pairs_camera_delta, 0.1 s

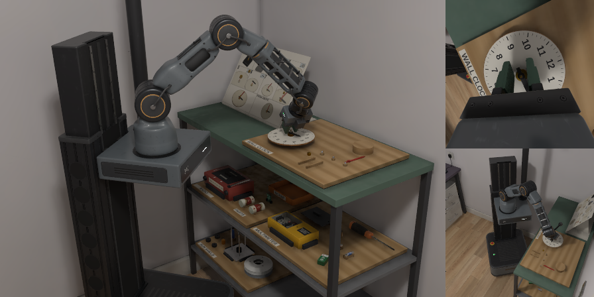R 240 -77 1939, -17 52 83, 94 -16 29, 25. Base. Camera 765, -4 -92 -39

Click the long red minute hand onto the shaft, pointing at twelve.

position x=+2 y=-15 z=-9 rotation rx=+0.0 ry=+1.1 rz=-0.1 | base forward=+0 left=+0 turn_left=+0.0
